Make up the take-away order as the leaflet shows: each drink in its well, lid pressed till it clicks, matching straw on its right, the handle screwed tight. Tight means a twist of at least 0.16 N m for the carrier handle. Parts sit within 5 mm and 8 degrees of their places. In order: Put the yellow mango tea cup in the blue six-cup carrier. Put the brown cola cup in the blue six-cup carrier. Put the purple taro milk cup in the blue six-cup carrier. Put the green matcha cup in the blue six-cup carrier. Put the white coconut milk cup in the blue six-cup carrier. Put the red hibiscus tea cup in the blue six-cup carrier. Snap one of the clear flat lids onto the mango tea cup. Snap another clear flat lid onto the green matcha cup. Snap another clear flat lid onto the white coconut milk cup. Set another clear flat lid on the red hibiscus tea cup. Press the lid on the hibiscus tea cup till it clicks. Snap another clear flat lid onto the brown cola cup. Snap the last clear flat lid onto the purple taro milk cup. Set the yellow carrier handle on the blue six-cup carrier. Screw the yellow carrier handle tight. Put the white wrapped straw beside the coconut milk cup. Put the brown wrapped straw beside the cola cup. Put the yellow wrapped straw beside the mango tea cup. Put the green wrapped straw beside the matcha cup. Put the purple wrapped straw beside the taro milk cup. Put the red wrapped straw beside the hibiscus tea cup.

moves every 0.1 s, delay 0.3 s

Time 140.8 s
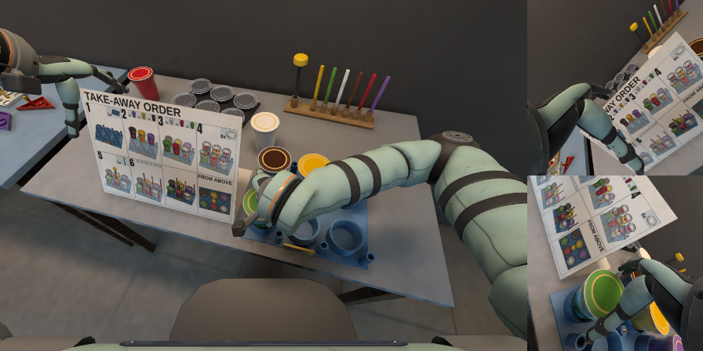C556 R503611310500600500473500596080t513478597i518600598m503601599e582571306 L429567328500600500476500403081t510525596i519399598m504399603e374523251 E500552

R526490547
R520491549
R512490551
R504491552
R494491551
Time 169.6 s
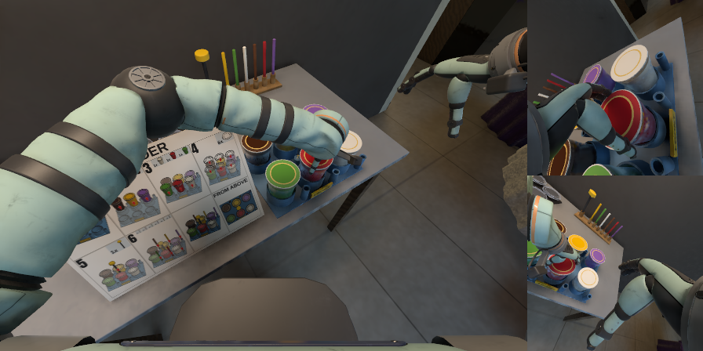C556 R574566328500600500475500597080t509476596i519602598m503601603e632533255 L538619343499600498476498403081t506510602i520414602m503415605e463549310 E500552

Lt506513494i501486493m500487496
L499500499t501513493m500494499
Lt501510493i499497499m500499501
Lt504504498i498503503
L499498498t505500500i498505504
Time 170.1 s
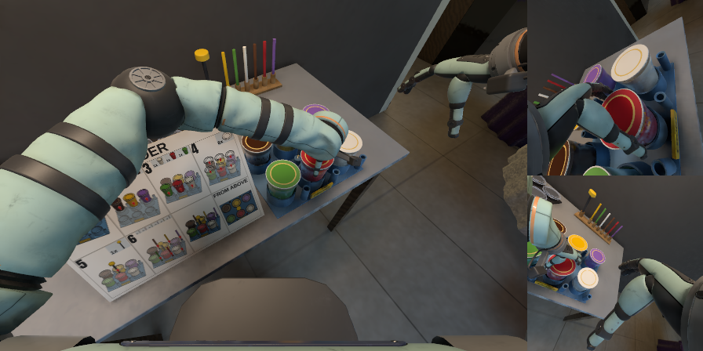C556 R574567328500600500475500597080t509476596i519602598m503601603e632533254 L538620343500600499476499403081t519519600i522400597m503400602e463549310 E500552

Lt504499501m501501501
Li499501501
hold
Li500499500
Lt500501499i500498499
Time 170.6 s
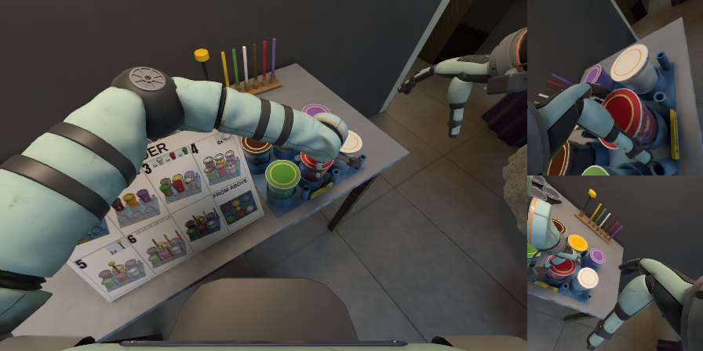C556 R574566328500600500475500597080t509476596i519602598m503601603e632533254 L538620343500600500476500403081t524525597i519401599m503399603e463549310 E500552

L499496499t491492504i499507503m500507500
L499485499t488496501i499502500m500501496
L496473501t492498500i499499498m500498495
L483469508t495502498m500495495
L469471516500501500500t498502498
L460477522e464484504
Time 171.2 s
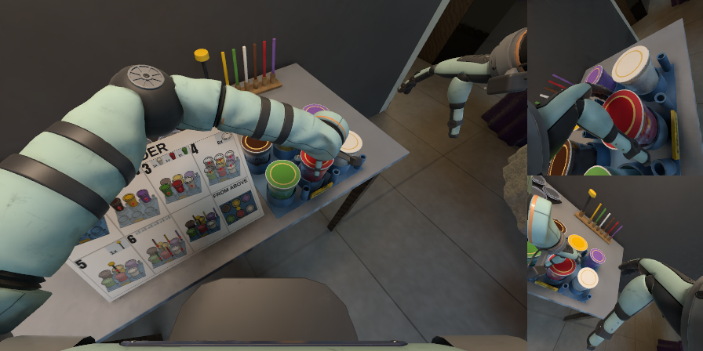C556 R574566328500600500475500597080t509476596i519602598m503601603e632533254 L538616343500600500476500403081t515521599i518403600m504403602e461545310 E500552

L455484525
L454487525500501500500
L454488525
L454488526
L454488526
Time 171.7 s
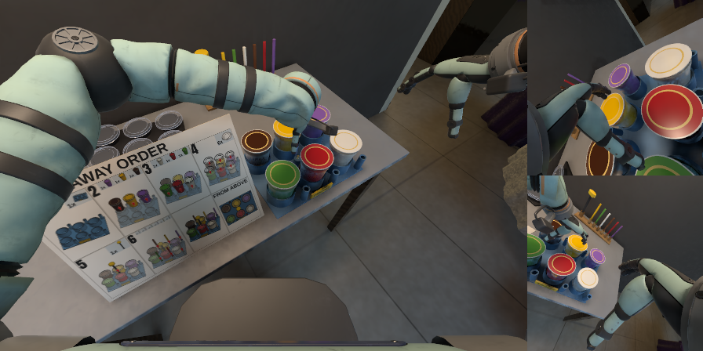C556 R574567328500600500475500597080t509476596i519602598m503601603e632533254 L519604354500600500475500403081t512523596i518399597m504398598e442539312 E500552

L454488525500501500500
L454488525
L453489524
L452490522500501500500e476498492
L450493519
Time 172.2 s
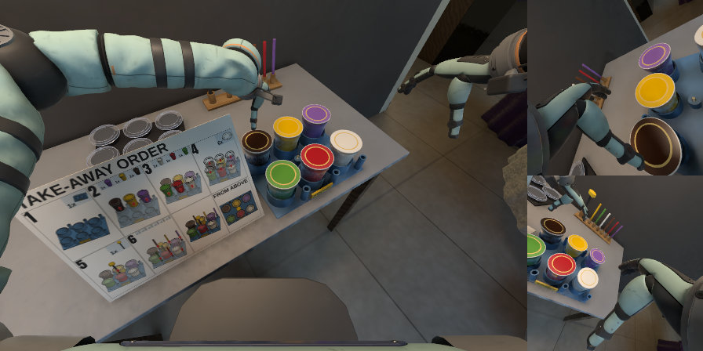C556 R574567328500600500475500597080t509476596i519602598m503601603e632533254 L497599367500600500473501404081t512523596i518399597m504398598e426538310 E500552

L448495516
L447497512
L447500508500501500500
L447503504
L447506500
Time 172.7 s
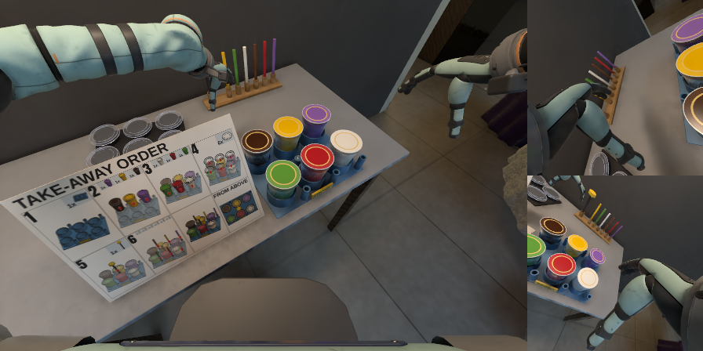C556 R574567328500600500475500597080t509476596i519602598m503601603e633533254 L470595379500600500472500404081t512523596i518399597m504398598e412538305 E500552

L447508496500501500500
L448511492
L450513488e477505481
L451515485e478505480
L452516483500501500500e479507479
